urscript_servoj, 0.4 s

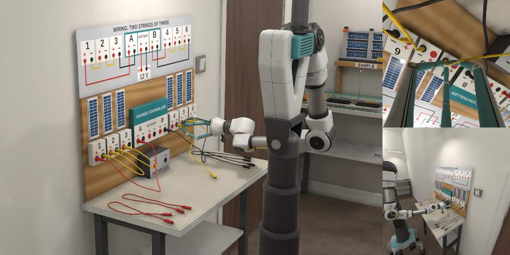R joints -12 17 4 91 -32 5 -42, 615 -389 967, 99 2 -10, -2 100 -1, 12, tips 0 -12 199, 11 7 200, -10 6 199. Torso joints 514. Base. Camera -626 1630 1631, 49 -83 -27, -86 -51 0
servoj([-0.2070, 0.3019, 0.0646, 1.5955, -0.5523, 0.0951, -0.7269])
rq_move(238)
set_thumb([0.000, -0.012, 0.199])
set_index([0.011, 0.007, 0.200])
set_middle([-0.010, 0.006, 0.199])
set_torso([0.514])
set_base([0.000, 0.000, 0.0000])

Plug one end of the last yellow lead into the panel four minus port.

servoj([-0.1748, 0.1927, 0.1431, 1.5284, -0.5658, 0.2198, -0.8143])
rq_move(247)
set_thumb([0.000, -0.008, 0.199])
set_index([0.011, 0.006, 0.199])
set_middle([-0.006, 0.004, 0.199])
